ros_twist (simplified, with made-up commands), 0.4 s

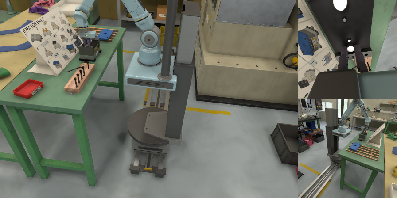R 499 1 928, 0 -1 -100, -100 -1 0, 16. Base. Camera -92 1323 1597, 8 -77 -63, -99 -14 4

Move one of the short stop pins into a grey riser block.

twist: {linear: {x: -0.001, y: 0.000, z: 0.007}, angular: {x: 0.01, y: -0.01, z: 0.00}}
gripper: {position: 0.000}
cmd_vel: {linear: {x: 0.000, y: 0.000}, angular: {z: 0.000}}
